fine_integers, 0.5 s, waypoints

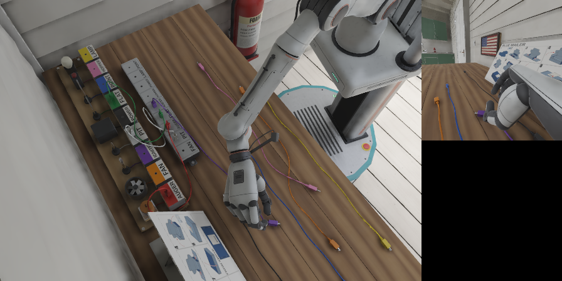R 616 491 59, -27 64 -72, 59 70 40, 10, tips 24 45 154, 25 89 157, 9 62 105, -14 57 94, -31 55 84. Base. Camera 864 703 1119, -15 -44 -89, -94 34 0
61649,49057,5938,-6950,-24521,-8016,958,2448,4455,15443,2471,8898,15659,905,6189,10550,-1411,5681,9415,-3051,5546,8444,0,0,0

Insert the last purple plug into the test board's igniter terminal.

61751,48024,4238,-6997,-24663,-2435,957,2451,4482,15511,2485,8926,15619,882,6231,10566,-1421,5688,9433,-3017,5538,8478,3,-7,1
